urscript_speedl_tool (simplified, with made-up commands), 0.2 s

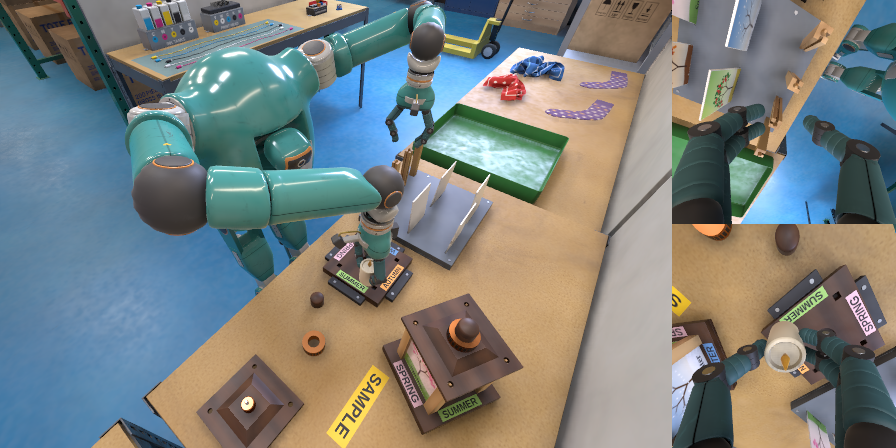R 77 569 397, 0 100 0, -28 0 96, 32, tips 0 -25 145, 12 24 146, -12 24 146. L 194 460 746, -1 100 0, -97 -1 26, 42, tips 0 30 146, 12 -29 147, -12 -29 147. Base. Camera 647, 1 73 68, 100 -1 0

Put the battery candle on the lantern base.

right: speedl(in_tool([-0.089, 0.206, -0.004, 0.00, 0.00, 0.00]), a=5)
right: rq_move(220)
right: set_thumb([0.000, 0.000, 0.000])
right: set_index([0.000, 0.000, 0.000])
right: set_middle([0.000, 0.000, 0.000])
left: speedl(in_tool([0.000, 0.000, 0.000, 0.00, 0.00, 0.00]), a=5)
left: rq_move(169)
left: set_thumb([0.000, 0.000, 0.000])
left: set_index([0.000, 0.000, 0.000])
left: set_middle([0.000, 0.000, 0.000])
set_base([0.000, 0.000, 0.00])
